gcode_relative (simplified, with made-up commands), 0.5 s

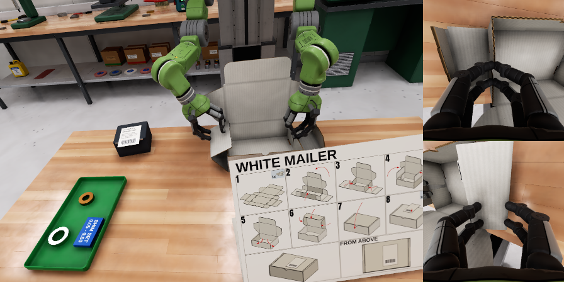R 458 -158 96, -2 46 -89, 3 -89 -46, 41, tips 18 -28 147, 18 28 147, -18 28 147, -18 -28 147. L 480 112 81, 3 -14 -99, 2 -99 14, 0, tips 18 6 146, 18 -5 146, -18 -6 146, -18 3 146. Base. Camera 1128 -104 601, -77 -8 -63, -2 99 -10

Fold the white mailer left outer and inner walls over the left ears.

T1 G91 G1 X-0.7 Y34.2 Z-15.7 A-3.2 B-0.3 C0.0 S39.8
T1 M100 (thumb) 0.0 1.0 -0.5
T2 G91 G1 X0.1 Y-0.6 Z-0.5
